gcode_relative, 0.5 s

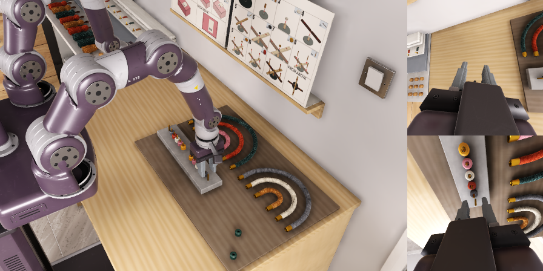R 461 -162 79, 1 0 -100, 100 0 1, 31. L 483 300 203, 67 18 -72, -18 -90 -39, 36. Base. Camera 36 -864 973, 37 64 -67, 86 -50 0

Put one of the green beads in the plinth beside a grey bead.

T1 G91 G1 X-6.0 Y-112.1 Z-7.7
T2 G91 G1 X0.1 Y-0.7 Z0.2
